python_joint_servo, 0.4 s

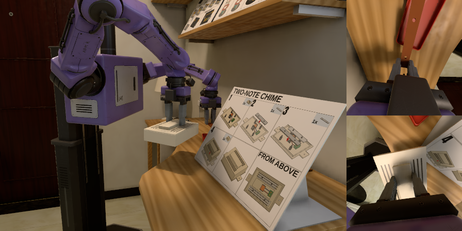R joints 138 31 57 127 101 77 -21, 351 -76 146, 1 1 -100, 97 -23 0, 41. L joints 114 68 61 121 -57 -96 12, 431 271 72, 0 0 -100, -92 -38 0, 21. Torso joints 680. Base. Camera 565 -867 334, -26 94 -20, 96 27 1
right.servo_j([2.415, 0.541, 0.998, 2.224, 1.755, 1.336, -0.364])
right.gripper.move(0.041)
left.servo_j([1.993, 1.190, 1.062, 2.112, -0.994, -1.673, 0.206])
left.gripper.move(0.021)
torso.move(0.680)
base.move(0.000, 0.000, 0.000)

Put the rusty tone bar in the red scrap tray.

right.servo_j([2.416, 0.538, 1.001, 2.223, 1.756, 1.338, -0.362])
right.gripper.move(0.032)
left.servo_j([1.994, 1.195, 1.063, 2.115, -0.995, -1.672, 0.204])
left.gripper.move(0.000)
base.move(0.004, 0.000, -0.139)
